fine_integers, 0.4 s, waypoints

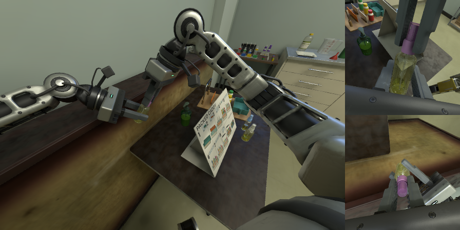R 425 -54 325, 10 51 -85, -74 61 28, 19. L 429 -33 276, -12 -84 -53, -99 15 -3, 32. Base. Head -19 41. Camera 119 -27 527, 71 -25 -66, -33 -95 0
42532,-5421,32536,-10935,25341,6424,1920,42934,-3257,27562,14535,-17246,8359,3162,0,0,0,-3323,7205

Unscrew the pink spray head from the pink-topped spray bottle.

42600,-5506,32514,-19352,17997,3917,0,42947,-3191,27613,14596,-17135,8406,47,0,-1,0,-3320,7204
